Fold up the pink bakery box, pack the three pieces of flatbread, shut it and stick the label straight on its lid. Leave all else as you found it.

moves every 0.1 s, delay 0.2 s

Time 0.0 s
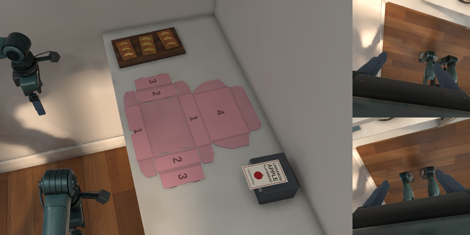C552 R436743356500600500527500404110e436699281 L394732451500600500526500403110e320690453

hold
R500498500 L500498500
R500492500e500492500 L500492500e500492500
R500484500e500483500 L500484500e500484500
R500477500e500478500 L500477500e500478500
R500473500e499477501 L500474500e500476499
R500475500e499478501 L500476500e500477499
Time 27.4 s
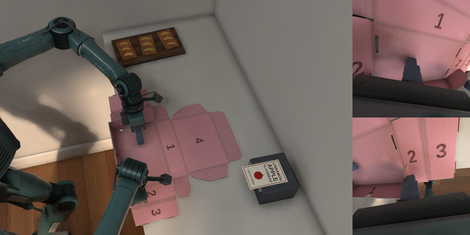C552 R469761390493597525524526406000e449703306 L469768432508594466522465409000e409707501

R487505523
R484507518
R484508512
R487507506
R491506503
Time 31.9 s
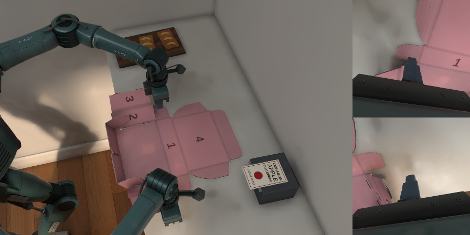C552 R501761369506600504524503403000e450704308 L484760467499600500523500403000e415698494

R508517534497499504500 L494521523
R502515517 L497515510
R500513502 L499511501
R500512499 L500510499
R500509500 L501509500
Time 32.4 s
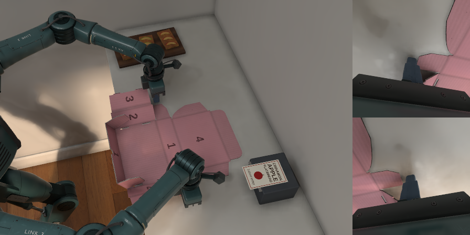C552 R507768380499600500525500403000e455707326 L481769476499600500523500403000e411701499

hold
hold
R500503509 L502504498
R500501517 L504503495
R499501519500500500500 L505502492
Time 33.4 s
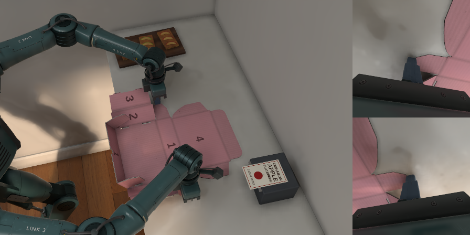C552 R507768384500600498524498403000e456707330 L482769475498600502524502403000e413701497

R497486510 L503485490
R497486511 L503485489
R496486512 L503486488
R496488513 L503488487
R497495510 L503494489
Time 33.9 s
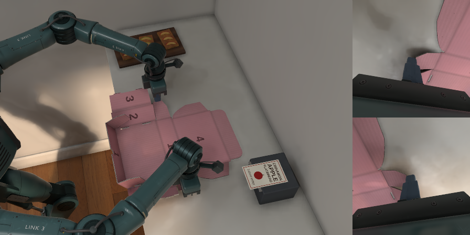C552 R506761387500600498524498403000e456703331 L483761473499600502524502403000e413698497

hold
R498503505
hold
R499503503503499501500 L501503497497501500500
R502505491509499503500 L497505509491501498500
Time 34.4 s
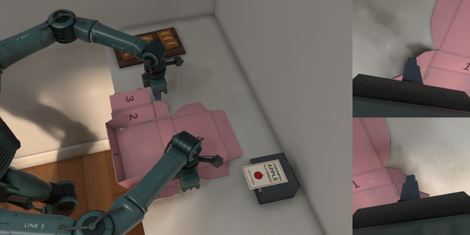C552 R506758388500600499524499403000e456702332 L483759472499600502524502403000e413697496

R505509479516499504500 L494508520484500496500
R504518482520500505500 L496517517480500495500
R501525497521500505500 L500525502479500494500
R498520509514500504500 L503520490486500496500
R497506514 L504506487
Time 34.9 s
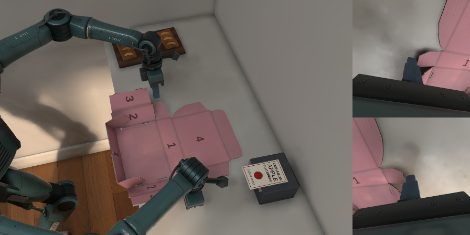C552 R507765383493596526524527407000e454710320 L482766476505597474523474406000e406705505

R496493513503500501500 L503493487497500499500
R497488510506500501500 L502488489494500498500
R496486514508500502500 L503486485492501498500
R495486518508500502500 L504485481492501498500
R494487521505500502500 L506486479494501499500
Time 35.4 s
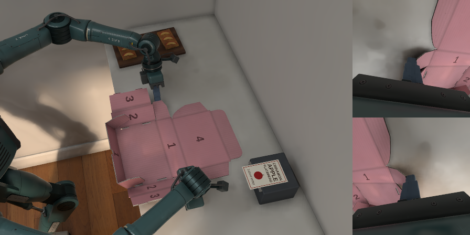C552 R506763388490593536523538410000e453711320 L483764471508593464522463410000e405706505

R495487521 L506487480
R494490522501500500500 L505490478
R495495521 L505495478
R494500521 L506500478
R495503522 L506504478
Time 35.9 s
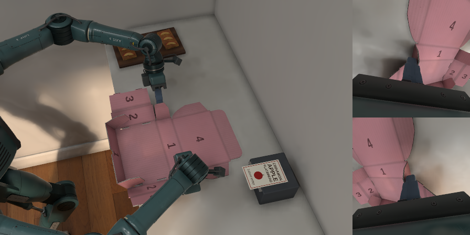C552 R503757399489591541522542412000e455710324 L486758460509591459521458412000e408705502

R495508521 L505508480
R495512519499500500500 L505512481501500500500
R495514516495500499500 L505514483505499501500
R496514514491500497500 L504515485509500502500
R498513510490500497500 L503513490510500503500
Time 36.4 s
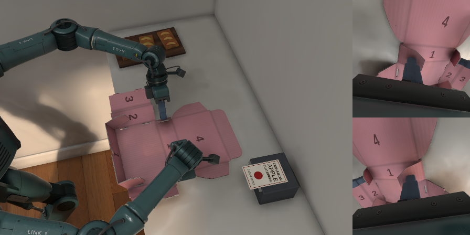C552 R500762410489592538523540411000e456712333 L488763450508592462522461411000e413706496

R499511506491500497500 L501511495509500503500
R500508502493500498500 L501508498507500502500
R500504500496500499500 L500504500504500501500
R501495497503500501500 L499495503497500499500
R502485492509500503500 L498486507491500497500
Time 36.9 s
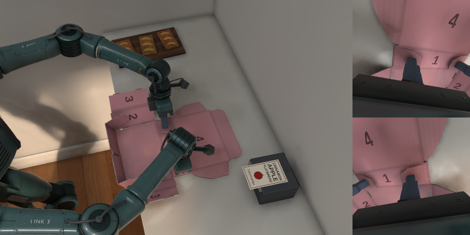C552 R499766413493597525524526406000e456710340 L489767447505597475523475406000e418705489

R504479483512500503500 L496479517488500496500e483498525
R506477475509500502500 L493477526491500498500e483493524
R508470471493500498500 L492470529506500502500
R506463474477500495540 L493464525522500507540
R495470484475499498540 L496471513523501510540
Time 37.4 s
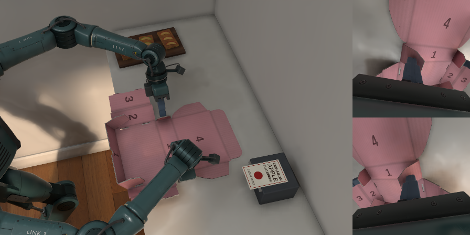C552 R502756403491594533523534409000e456708329 L487756457507594467522466409000e411701499

R485485493481499503540 L498486503516501512540
R481494498485499506540 L499496497511501513540
R481495499487499506500 L499496496509501511533
R487496499491500503500 L499497497505500507500
hold
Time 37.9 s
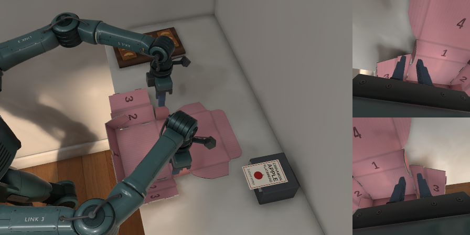C552 R495747398487599499525502403037e457698339 L486748459488599495523498403035e420692484

hold
hold
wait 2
L499499499
hold
L499499499
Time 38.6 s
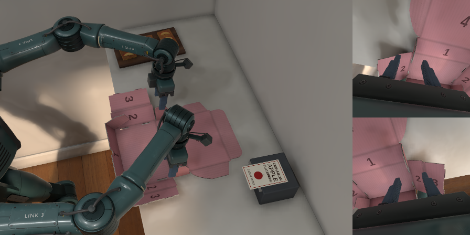C552 R494746398486599496525499403050e457697340 L485747459485599497524500403050e421692482

hold
hold
R500507499500499503496 L504509502500500502500
R500513499499499505500 L508519503499500504490
R500516499499499505500 L508525501499499505500
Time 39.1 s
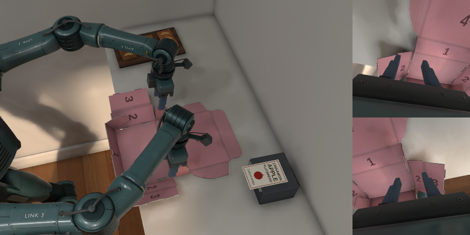C552 R494747398485599496525500403046e457698340 L486748459485599497524500403050e422693481

R500514498500499504500 L505524499500499504476
R498514498500499502500 L501524496500500502500
R498514499 L499523493500500500468
R498509500 L499514495500500500500
L499505498
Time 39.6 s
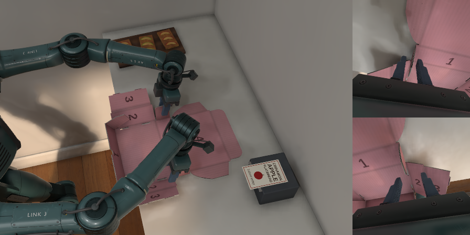C552 R494755398479598495527501404046e457702342 L488761457479598495525501403017e425701472

hold
L500500500500500499500
L499499500502500493500
L498497500504500488500
L496497500504500485500
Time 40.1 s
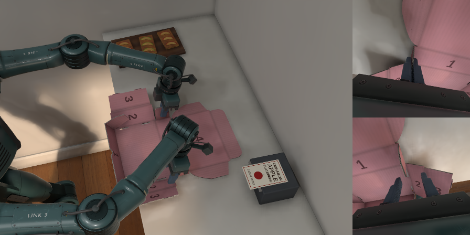C552 R493756397480598495527501404046e457702342 L487762457480598496525501403002e425701472

L496497499504500484500
L495497499506501479500
R500500500500500500486 L493496498507501474500
R499503502 L491497498508501471500
R498506504500500500472 L490498497508501470500
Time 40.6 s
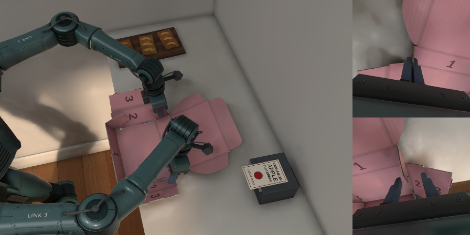C552 R493756397479598495527501404046e457702342 L485760457518598506525502403002e413694496

R497510506 L489500496508501470500
R496511507500500500472 L490501496508501471500
R497508506 L493501496506501480500
L497501498503500491500
R500501500 L500501499501500498500
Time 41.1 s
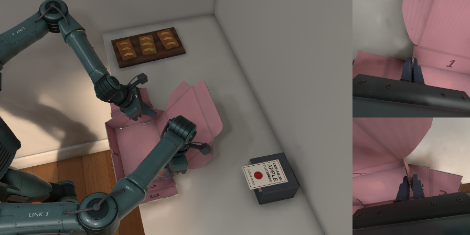C552 R491760400479598495527501404003e457704343 L480759455563576517525501403002e405694505

L501501499501500499514
hold
hold
hold
L499499500500500500514
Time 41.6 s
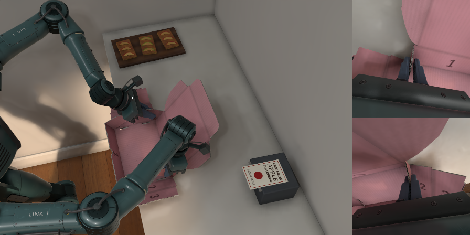C552 R492760400479598495527501404002e457704344 L480760455564575518525501403016e405695505

L492491499
R500501500500500499500 L484480498499500500540
R498503499502500491500 L479472501495498506540
R496505498505500481500 L479469506490495515540
R494507497507500475500e499495457 L477472509485490518540
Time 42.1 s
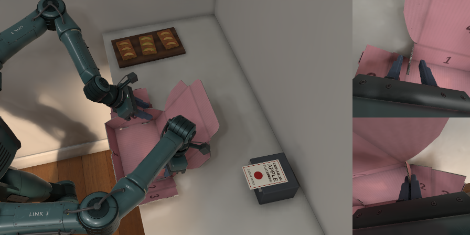C552 R491760400484599496527500404002e457704341 L474753455561577516526499404048e402691508

R494508497507500473500 L473480512480485517540
R494508498507500475500 L470487515477481515540
R495508499506500479500 L469489516476480513535
R497507499504500486500 L470490516477480513500
R498507500501500493500 L470491517477480514500
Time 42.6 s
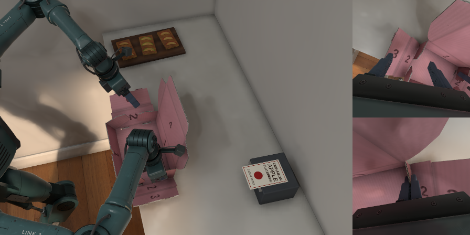C552 R488763399528596508526501404002e455703322 L459742462534594497554478419093e388687517

R499507500500500497500 L474495517476480514500
R499509500499500498500 L479501517476480513500
R500510500 L483506516477480513500
R500509500499499501500 L485508517477480514500
L487510517477480514500
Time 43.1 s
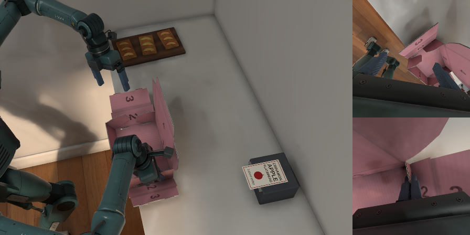C552 R487764399537592510526500403002e454704320 L446740470517592466585469458110e371693525

L487511518477480513500
L488513515477480513500
L490517510477480513500
L494525500478481513500
L498533489479482512500
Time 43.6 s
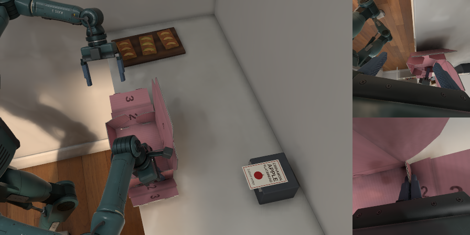C552 R487764399538592510526500403002e454704320 L439746478514575435599484504110e358699528

L504534474484487509500e506508500
L510531460493494505500
L511520464499499501500
L506509482
hold
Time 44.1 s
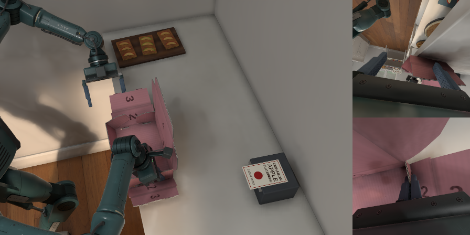C552 R487764399538592510526500404002e454704320 L441761464518561423597501524110e362704527

L501500501
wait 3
L502501501
hold
hold
L501502499
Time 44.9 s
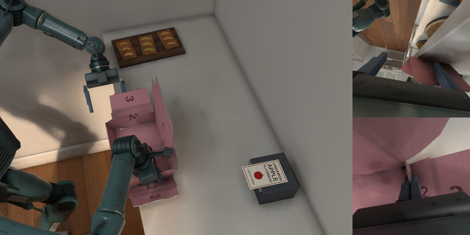C552 R487764399538592510526500403002e454704320 L441762463519561423597500524110e363704527

L503508494499500500500
L506512487
L506505484506498501500
L506493485514496502500
L506488484522494499500
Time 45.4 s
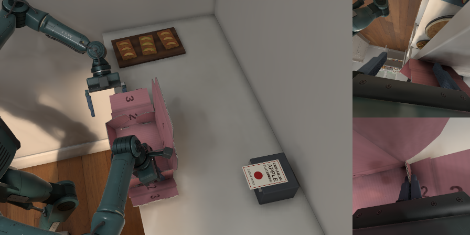C552 R487764399538592510526500403002e454704320 L442765459519563425597500525110e366705526

R500509500 L507491481525491496500
R500511500498499500500 L508494479521489491500
R500514499498499499500 L509496480515489488500
R500516499498500499500 L509492485511488485500
R500518499497500499500 L510485491508489483500
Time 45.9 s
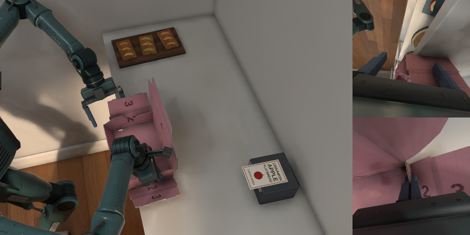C552 R487764399540591511526500404002e454705320 L445760449537583457590478537110e374694524

L520484498505493489500
R500517499497499501500 L530489503504498498500
L530494502504500501500e522488490
L522497498504500499496
L513499492504498497500
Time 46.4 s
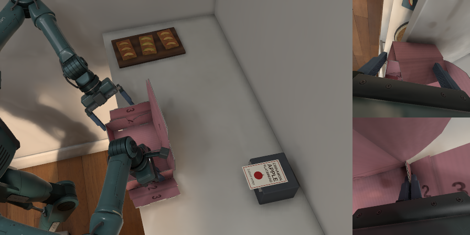C552 R487764400543590510526499403003e454705320 L455754448553580471582461542110e382690521

L509500488504498497492
L507502484504500501500
L507504483503502505493
L507507484502505510500
L507508487500507515493
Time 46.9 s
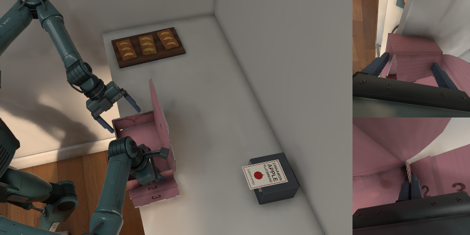C552 R488764399543590510525499403003e454705320 L458754442552582478582459540096e391688516

L505509491499507518500
L505509494499507518494
L503511497499507518500
L502512500500506519500
L501514503500505516500
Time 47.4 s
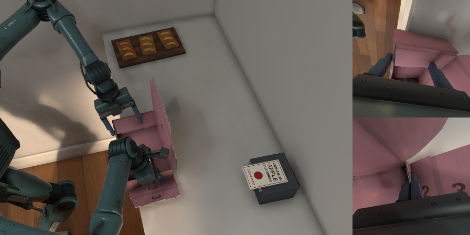C552 R488764399543590510526499403003e454705320 L459756438523594475594485529085e400686508

L500515506500504511514
L496514509502510504500
L492510511505518499519
L491508514507526496500e495497504
L493508517508531494500
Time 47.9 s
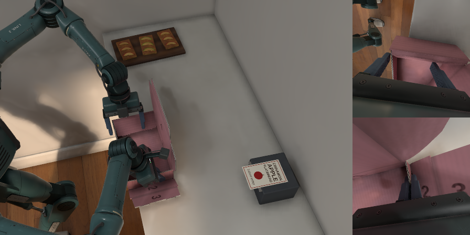C552 R488764399543590510526499403003e454705320 L457761440506597477599497512104e404689506

L498508519509534492497
L503508520509535491482
L510507518510535489500
L515507516512534488478
L519505513513534486500
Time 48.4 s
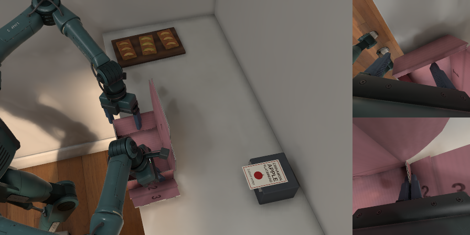C552 R488764399543590510526499403003e454705320 L457763448512598487585483451088e401689508

L520504511514532486480e502494497
L518502507516529485500e503492496
L517500503517526484479
L513499499515519484500
L511499497513513484487
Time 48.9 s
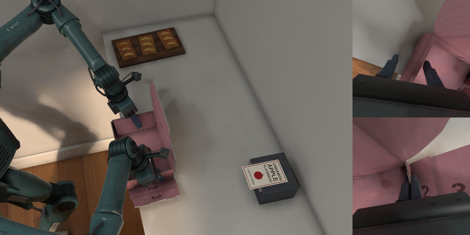C552 R488764399543590510526499403003e454705320 L466763452535594499538484409051e402687507

L510501499515507485500
L509503503516502487488
L508503506513499488500
L507501509508499489483
L506500509505499491500
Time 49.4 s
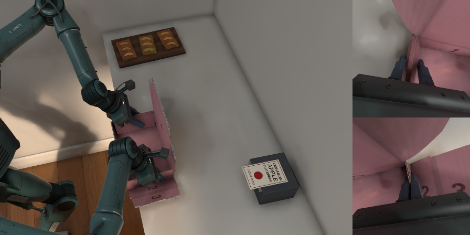C552 R488764399543590510526499403003e454705320 L470763451559579515524500403027e406686503

L504499509505499493481
L503499507504499496500
L503498506504499498500
L503498506503499498500
hold
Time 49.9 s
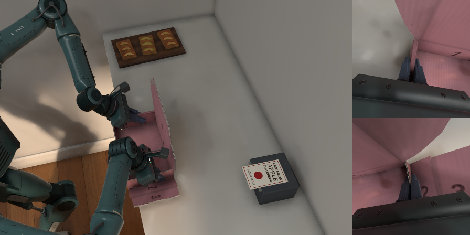C552 R488764399543590511526499403003e454705320 L471762453567572519524504403009e406688503

hold
R499508500497499505509 L502504505502499499509
R500500501498499508500 L501508505
R501496501 L500511504501498499500
L498514502500498500509
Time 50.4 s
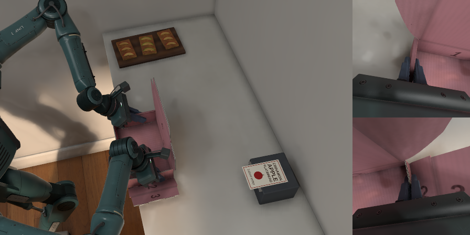C552 R487765400538592510527500404003e454705320 L472763454569570520524505403011e406689503

L498517502500498501500
L498516502
L498518502500498501500
L498521502500498500500
hold
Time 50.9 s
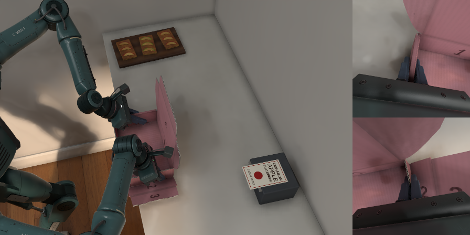C552 R487764400537593510527500404003e454704320 L472765454568570520524504403011e407690503

hold
R501501501
L499517503
hold
hold
hold
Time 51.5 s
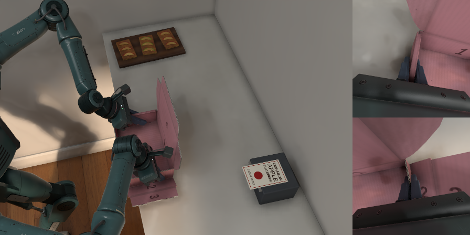C552 R487764400537593510527500404003e454704320 L471766454567572519525503403011e407691503

hold
R502502501
R503502501
hold
hold
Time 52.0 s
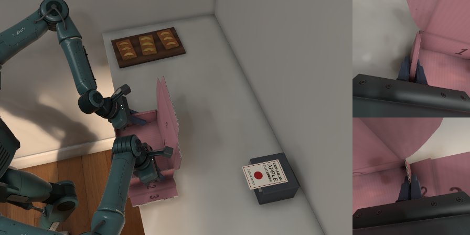C552 R488764400537592510527500404003e454704321 L471766454567572519525503403011e407691503

hold
R502501501500502499511 L499517503501499497490
R502500501501504498500
hold
R499497499
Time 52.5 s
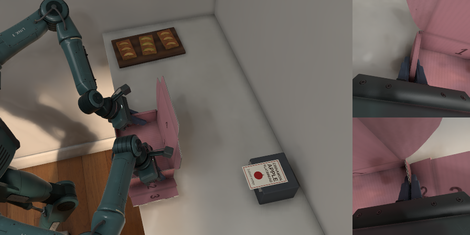C552 R488764400538592510525500403008e454704321 L471766454567572519526502403011e407691503

R489479496502500502500
R477462493504499504486
R464465485505498505500
R455480478505497505500
R451494474506498504500
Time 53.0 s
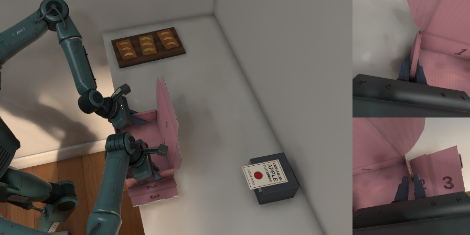C552 R483755398537592513524504403013e453701316 L471766454567572519525502403010e406691504

R453506472507499502500
R467525473510502495500
R483541477514506488500
R495546487515507486500
R503541496514506488500
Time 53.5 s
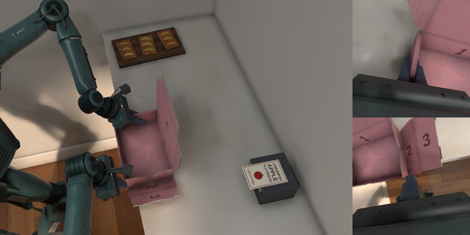C552 R459756384538588528525519405000e440706291 L471766454567572519525502403010e406691504

R517528503509503492500
R527514506503501496500e502505503
R521500508498501498500e511497511
R509491508494500498500
R502487509491500498500
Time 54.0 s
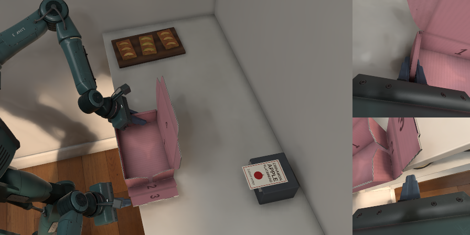C552 R465770383554575538522531407000e436714289 L471766454567572519525502403010e406691504

R502485511492500499500
R504479511507498508500
R507474509524496517514
R509477506530494521500
R507486506528492521525
